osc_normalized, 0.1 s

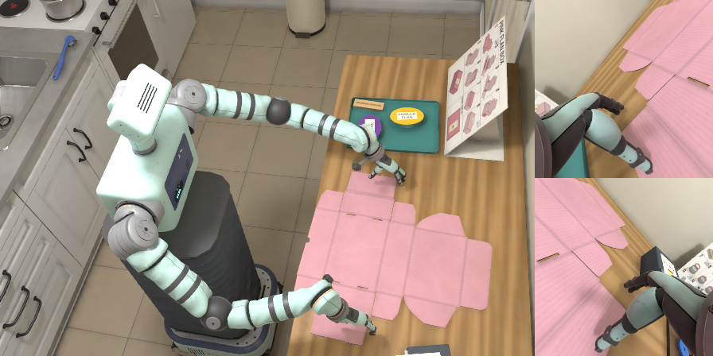R 605 -255 906, -9 1 -100, 99 -8 -9, 81, tips 13 -10 103, 18 89 104, 3 90 105. L 647 254 907, -8 0 -100, -99 8 8, 81, tips 13 10 103, 18 -89 104, 3 -90 105. Base. Camera 683 -820 2454, -23 54 -81, 97 21 -13

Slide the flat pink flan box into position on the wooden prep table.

[0.005, 0.002, -0.056, 0.000, 0.000, 0.000, -1.00, 0.000, 0.000, 0.000, 0.000, 0.000, 0.000, 0.000, 0.000, 0.000, 0.000, 0.002, -0.054, 0.000, 0.000, 0.000, -1.00, 0.000, 0.000, 0.000, 0.000, 0.000, 0.000, 0.000, 0.000, 0.000, 0.000, 0.000, 0.000]
